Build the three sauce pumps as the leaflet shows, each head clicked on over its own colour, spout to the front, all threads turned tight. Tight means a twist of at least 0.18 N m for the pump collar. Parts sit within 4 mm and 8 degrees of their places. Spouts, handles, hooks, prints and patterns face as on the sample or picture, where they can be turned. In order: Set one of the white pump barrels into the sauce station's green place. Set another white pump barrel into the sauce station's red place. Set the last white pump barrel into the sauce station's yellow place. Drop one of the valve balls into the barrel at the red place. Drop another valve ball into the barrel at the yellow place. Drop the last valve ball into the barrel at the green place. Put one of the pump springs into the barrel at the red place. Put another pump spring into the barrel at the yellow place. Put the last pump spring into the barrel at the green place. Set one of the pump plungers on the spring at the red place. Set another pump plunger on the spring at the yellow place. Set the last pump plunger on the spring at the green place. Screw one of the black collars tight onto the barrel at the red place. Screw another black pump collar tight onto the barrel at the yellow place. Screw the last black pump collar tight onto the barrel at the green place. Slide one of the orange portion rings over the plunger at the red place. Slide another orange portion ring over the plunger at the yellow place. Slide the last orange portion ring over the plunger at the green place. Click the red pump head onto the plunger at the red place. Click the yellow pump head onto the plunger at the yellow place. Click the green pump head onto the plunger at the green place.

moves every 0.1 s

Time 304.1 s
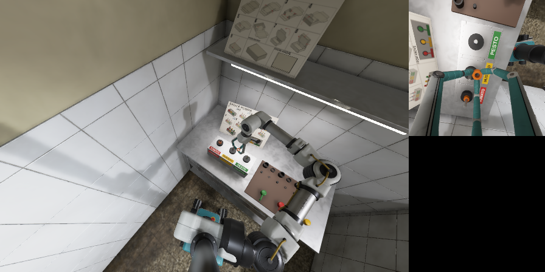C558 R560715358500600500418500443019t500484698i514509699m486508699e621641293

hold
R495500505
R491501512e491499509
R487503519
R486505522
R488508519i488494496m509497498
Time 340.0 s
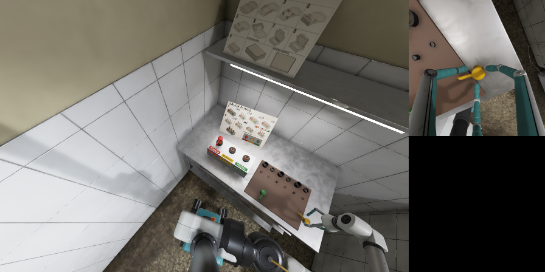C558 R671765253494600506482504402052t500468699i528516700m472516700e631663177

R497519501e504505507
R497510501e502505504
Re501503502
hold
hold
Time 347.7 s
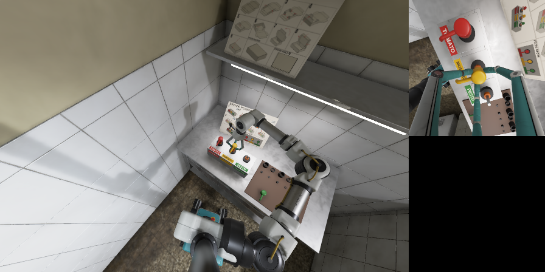C558 R554719367498600503599501511031t500483698i521512699m479513699e615643299

R498509499e500501500
Re501500499
R499504498
hold
hold
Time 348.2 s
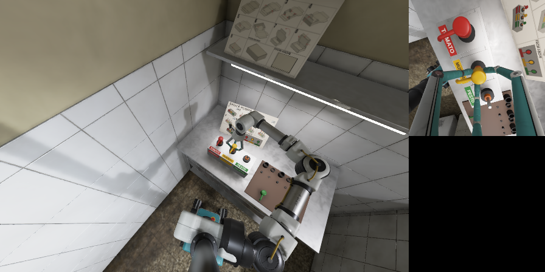C558 R554721367498600504599501511031t500483698i521513699m479513699e615643299

R499502499
Rt500515495i471488490m530487489
R499504499t500527489i457479480m544479479
R499507499t500532486i451476475m549475474
R499511499m550475474
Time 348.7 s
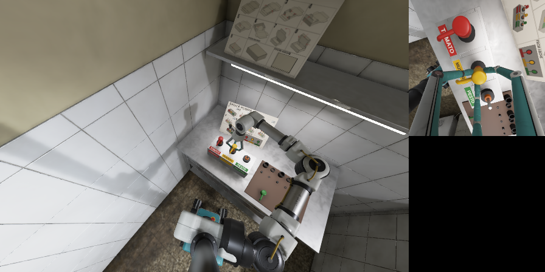C558 R554722368498600504599501511029t500485697i521513699m479513699e615644300

R499513499i450476474
R500516499i451476475m549475475
R500517499t500532486i454472476m546471476
R500515499
R500513499
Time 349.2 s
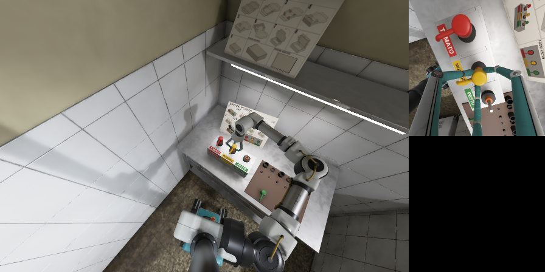C558 R554724368498600504599501511028t500486696i520511699m480513698e615645301

R501506500
R501501499
R501500499
hold
hold
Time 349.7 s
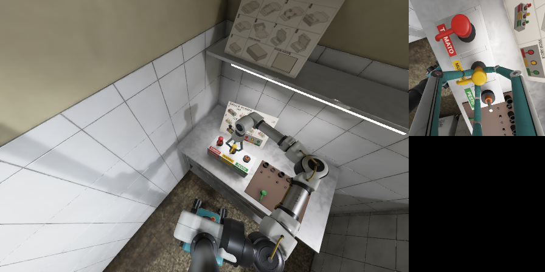C558 R554724367498600504599501511028t500486696i521511699m480513699e615645300

R500500499t500524491i464480484m535478484
R500499499500499499500t500508497i487493496m513492496
Rt500499500i501500500m499500500
R499498499t500499500i501501500m499501500
R499493499t500499500i501501500m499501500
R499487499t500499500i501501500m499501500
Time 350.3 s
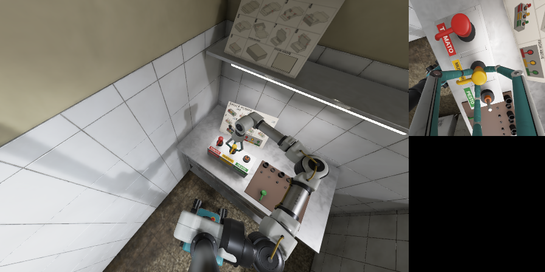C558 R554723367499600503599501512034t500483697i523513699m478515699e615644299

R500475498500501500500t500492501i504502500m496502500
R501466495t500486502i506504500m493503500
R508466486500502500500t500488502i504503500m494502500
R515474477500503500500m498500500
R525488464499504500500
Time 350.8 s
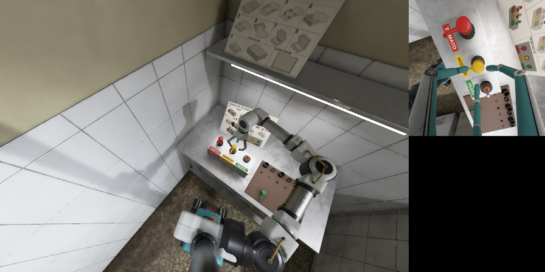C558 R557712363499600504600501510052t500469699i529516699m471517699e618639295

R532499456499504500500
R536510451499504500500t500499500
R536517450499504499500
R535522451499504499500e532512452
R534525452498504499500e529512451
